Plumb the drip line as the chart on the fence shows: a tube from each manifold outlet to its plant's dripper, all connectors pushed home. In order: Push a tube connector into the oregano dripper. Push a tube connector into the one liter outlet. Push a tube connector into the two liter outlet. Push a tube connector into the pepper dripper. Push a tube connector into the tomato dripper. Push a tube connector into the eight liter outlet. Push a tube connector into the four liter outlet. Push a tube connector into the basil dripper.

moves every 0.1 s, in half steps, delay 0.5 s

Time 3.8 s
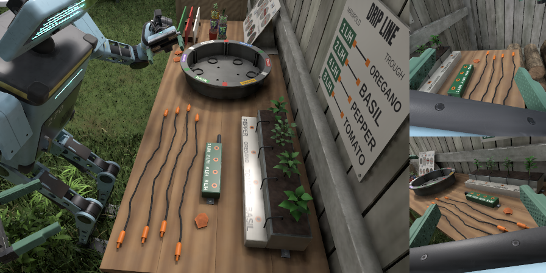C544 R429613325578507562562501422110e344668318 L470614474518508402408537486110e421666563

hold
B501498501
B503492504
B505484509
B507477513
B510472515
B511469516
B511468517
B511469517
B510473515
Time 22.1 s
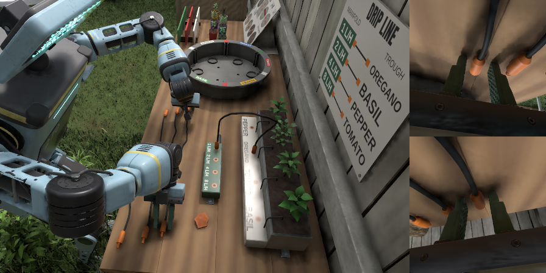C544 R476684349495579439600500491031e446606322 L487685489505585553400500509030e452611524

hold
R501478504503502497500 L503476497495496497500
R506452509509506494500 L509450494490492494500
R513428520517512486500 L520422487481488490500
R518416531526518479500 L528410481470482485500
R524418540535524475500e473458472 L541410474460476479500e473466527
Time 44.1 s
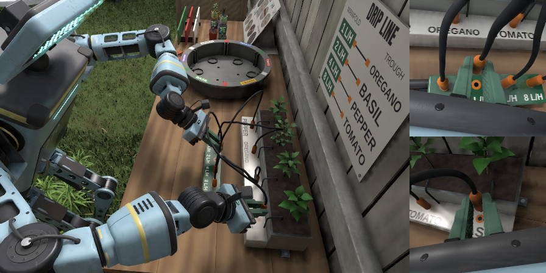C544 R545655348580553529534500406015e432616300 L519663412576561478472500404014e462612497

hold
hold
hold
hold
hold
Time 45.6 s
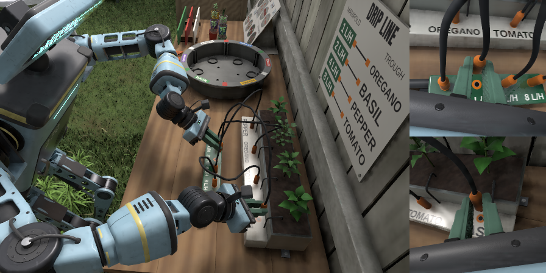C544 R545656349579554529534500406015e432616300 L519663412576562478472500404014e462612497

R503550514 L483526490
R501550506 L490528494
R500540502 L495526497
R500526502e503508503 L498520499e501506494
R498520500e500504502 L500518500
R500518500e500508502 L500518500
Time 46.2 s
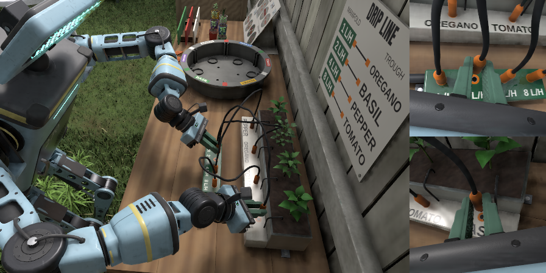C544 R546662351579554529534500406015e433620302 L517666410576562478472500404014e462614496

R500522498e500512502 L500522500
R500530498e500514502 L500530500
R500536498e503514503 L500532500
R500538498 L500536500
R501538498 L502536500
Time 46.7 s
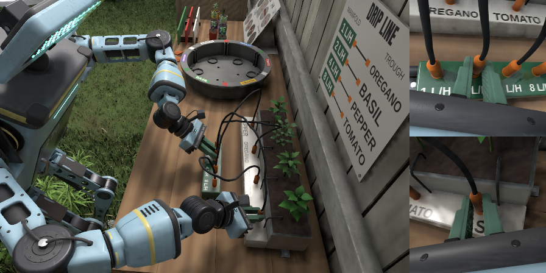C544 R546669351580553529534500406015e434623302 L516672410576561478472500404014e462617495

R501532498 L500530500
L502532500
hold
hold
R501520498 L502520500
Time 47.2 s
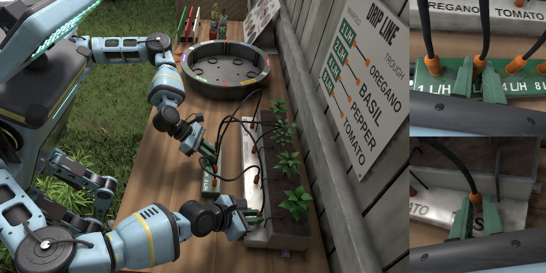C544 R545671351581551530534500406015e434626303 L516674410578559478472500404014e462620495

R501510498 L502508500
R501504498 L500502500
R501498498 L500498500
L500496500
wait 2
R501500498500500498516 L500498500500500500516
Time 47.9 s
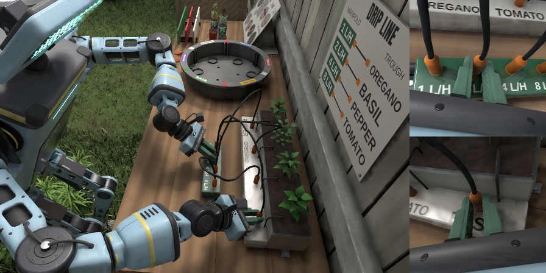C544 R546671351580552529534500406015e434625302 L516674410577560478472500404014e462619495

R497498497 L496498501
R481488490 L481488505
R459474485500500502500 L462476511e497478515
R436456480499500504500 L443460518501500504500e495464522
R415448481496500509509 L429452529504500507509e491458533
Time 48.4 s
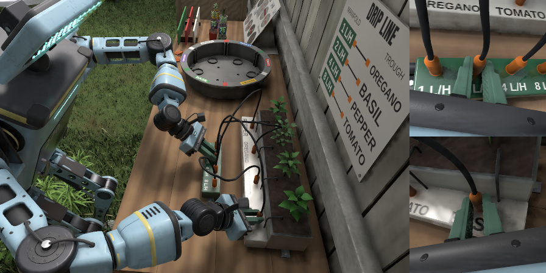C544 R546671351579554529534500406015e434624303 L516674410576562478472500404014e462619495

R399446491492500520500 L433444555506500515500e483450558
R386450506489500529510e450446465 L443442581508500525510e474444580
R377452517486498536500e459446473 L454442599510500533500e460444592
R373452520486498538510e465452482 L457442603510500535510e452450594
R375456519487500540500e473458490 L459446602510500535500e449460586
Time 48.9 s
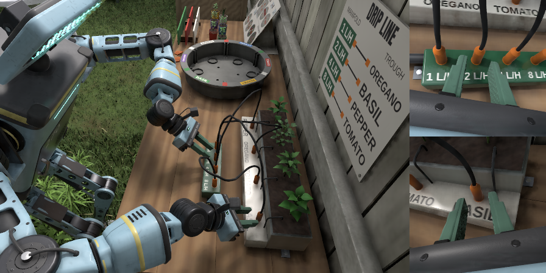C544 R535664348579555529534500406037e424620293 L507668413575563478472500404037e461612500

R379456520486500538507e483458496 L464446599510500533507e446466577
R390460520486498536500e487462499 L468452590507500531500
R405466516489498531503e495466505 L473460576506500527503
R429474513491500525500 L481470558507500521500
R451484510494500518500 L487480540506500515500
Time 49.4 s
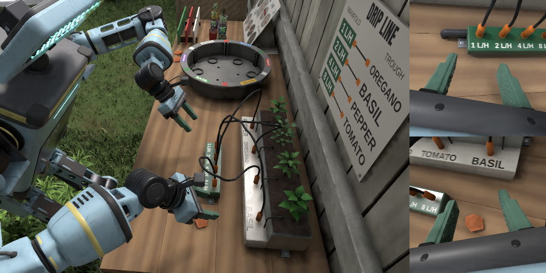C544 R507652349563574523534500406060e414609286 L494654433560578483472500404059e453601518

R473492506 L493490522
hold
hold
hold
hold
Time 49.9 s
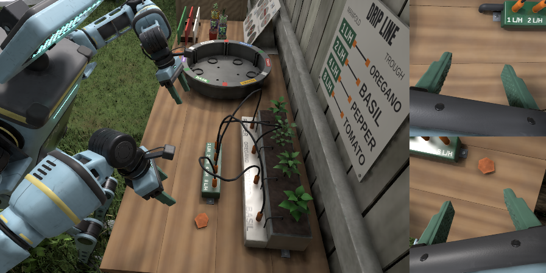C544 R480641354539591514534500406070e411600286 L485642456538592489472500404069e441595535

R500500500
hold
hold
hold
hold
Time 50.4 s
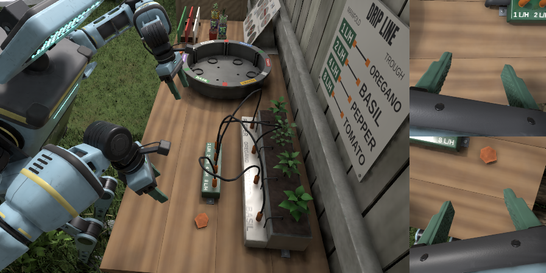C544 R478641354536592513534500406070e411599286 L485641457536593490472500404069e440595536

hold
hold
hold
hold
hold
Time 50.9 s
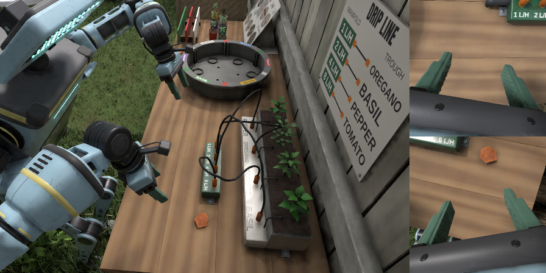C544 R478641354536592513534500406070e411599286 L485641458536593490472500404069e440595536

hold
hold
hold
hold
hold
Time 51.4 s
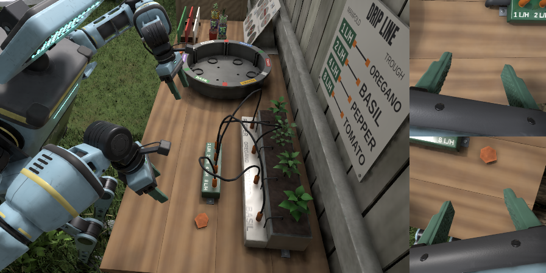C544 R478641354536592513534500406070e411599286 L485641458536593490472500404069e440595536

done
